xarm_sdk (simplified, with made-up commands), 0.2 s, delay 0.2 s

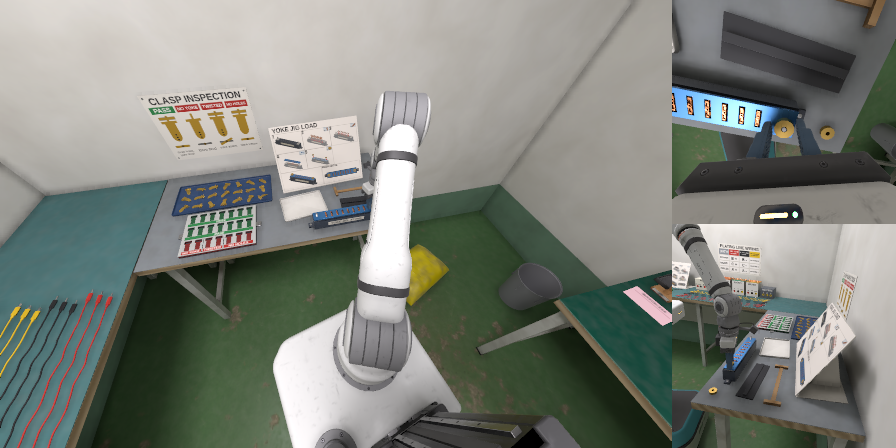R 535 -327 74, 0 1 -100, 7 -100 -1, 34. Camera -7 116 766, 57 -28 -77, -44 -90 0
arm.set_servo_cartesian([535.3, -326.7, 73.8, -179.6, 0.1, 3.9])
arm.set_gripper_position(264)

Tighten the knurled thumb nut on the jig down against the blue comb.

arm.set_servo_cartesian([535.5, -326.8, 74.6, -179.8, -0.3, 56.6])
